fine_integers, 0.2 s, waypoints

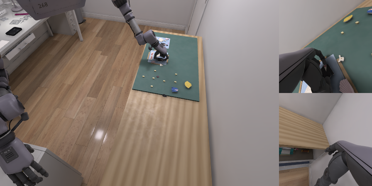R 486 -386 1040, 0 0 -100, 100 0 0, 96, tips 15 -12 123, 26 105 124, 5 106 125, -16 106 122, -40 102 103. L 212 582 836, -1 0 -100, -72 -69 0, 24, tips 15 -19 109, 23 -73 110, 5 -44 64, -12 -42 57, -28 -39 52. Base. Camera 828 -204 1654, -45 42 -79, 65 76 3
48644,-38582,103952,-22215,-22214,12,9600,1501,-1206,12306,2592,10543,12444,500,10633,12532,-1610,10618,12174,-3972,10202,10319,21150,58208,83636,28886,-12305,-103,2404,1487,-1947,10880,2324,-7261,10973,500,-4441,6408,-1168,-4218,5711,-2751,-3919,5236,0,0,0

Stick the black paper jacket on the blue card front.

48641,-38595,103956,-22215,-22211,12,9600,1499,-1201,12307,2592,10539,12445,500,10631,12533,-1610,10615,12175,-3972,10200,10320,21017,58125,82937,28888,-12302,-105,853,1611,-2346,10798,2224,-6765,10793,500,-4449,6410,-1147,-4140,5784,-2730,-3926,5228,-8,16,0
